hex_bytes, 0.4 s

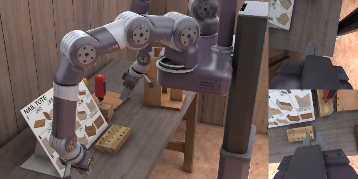R -44 720 1480, -40 90 15, 34 0 94, 22. L -167 774 1016, 17 86 49, 93 1 -36, 13. Base. Camera 1663, 0 42 91, 100 0 0

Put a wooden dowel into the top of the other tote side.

7F73B7A987EB7EE815C41800800800800800800DDC800800800
